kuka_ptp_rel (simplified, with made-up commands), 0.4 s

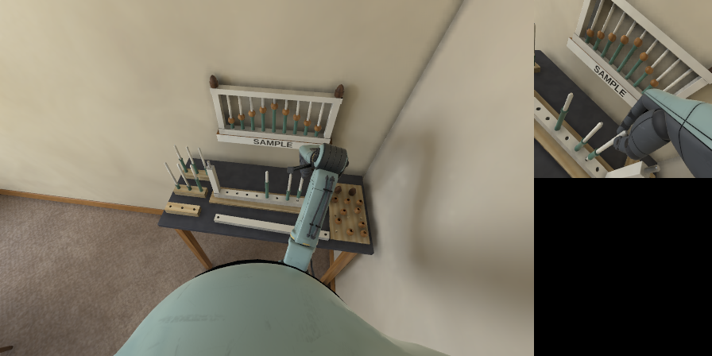R joints 32 19 114 16 -95 -18, 596 -232 1042, 6 -1 -100, 99 -12 6, 0, tips 20 43 148, 22 66 150, 8 54 76, -13 52 68. Torso joints 715. Base. Head -9 53. Camera 104 -12 1687, 60 -10 -79, -16 -99 0

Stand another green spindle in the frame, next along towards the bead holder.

PTP_REL {A1 -0.09, A2 -0.83, A3 -0.93, A4 -0.10, A5 1.72, A6 -0.43}
